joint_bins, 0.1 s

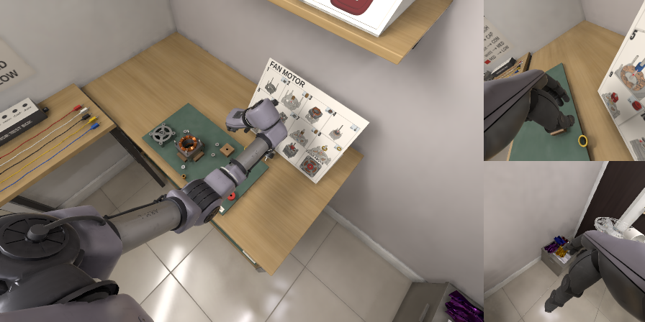R joints -3 7 135 -21 -100 67, 402 -361 246, 31 13 -94, 38 -92 0, 96, tips 15 -12 123, 26 105 124, 5 106 125, -16 106 122, -40 102 103. L joints 32 1 60 -36 -92 98, 574 395 117, 9 2 -100, 14 -99 0, 28, tips 15 -26 125, 22 -69 125, 5 -68 125, -11 -40 66, -27 -38 60. Torso joints 480. Base. Head 43 63. Camera 205 44 833, 33 31 -89, 68 -73 0

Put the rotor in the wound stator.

128 126 128 127 128 127 255 128 128 128 128 128 128 128 128 128 128 128 128 128 128 128 128 128 128 128 128 128 74 128 128 128 128 128 128 128 128 128 128 128 128 128 128 128 128 142 111 128 128 128
